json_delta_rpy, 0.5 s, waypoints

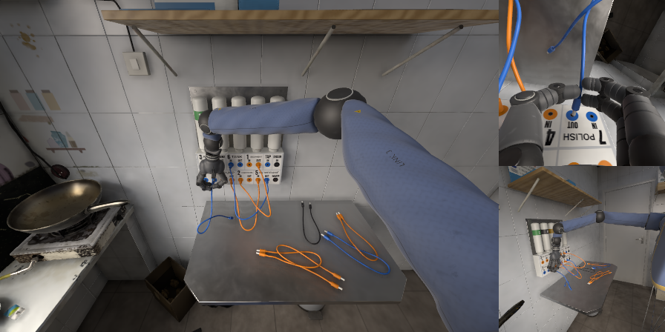R 837 289 215, 8 16 -98, -31 94 13, 0, tips 0 -14 159, 15 9 160, -15 9 160. Base. Head 7 31. Camera 149 11 772, 85 11 -52, 13 -99 0

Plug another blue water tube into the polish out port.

{"arm": {"position": {"x": 8.8, "y": 2.3, "z": -6.0}, "rotation": {"roll": 0.2, "pitch": -0.7, "yaw": -0.1}, "thumb": {"thumb_x": 0.0, "thumb_y": 4.5, "thumb_z": -2.5}, "index": {"index_x": 0.0, "index_y": -2.4, "index_z": -1.1}, "middle": {"middle_x": 0.0, "middle_y": -3.5, "middle_z": -1.5}}, "head": {"pan": -0.1, "tilt": 0.1}}
